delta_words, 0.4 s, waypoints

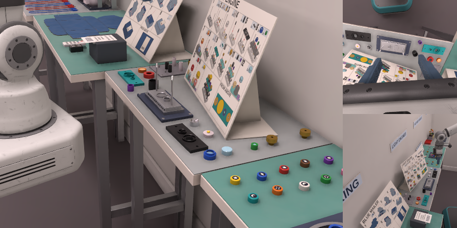R -81 175 1071, 0 100 0, -62 0 78, 74. Base. Camera 481, 1 42 91, 100 -2 0

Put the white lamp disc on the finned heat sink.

R right 77 down 101 near 70 close 37 B501500500
